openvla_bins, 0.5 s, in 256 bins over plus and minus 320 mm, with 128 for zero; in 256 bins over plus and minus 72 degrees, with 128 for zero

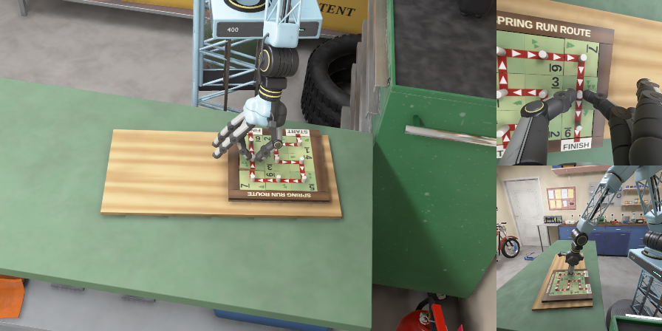R 18 -34 1762, -21 84 50, -97 -13 -19, 8, tips 0 -16 176, 30 107 171, 0 15 178, -30 105 171. Base. Camera 1320, 7 -68 -73

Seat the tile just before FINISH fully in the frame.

127 129 129 128 136 121 0 128 128 128 128 125 130 128 128 128 128 126 129 128 128 128
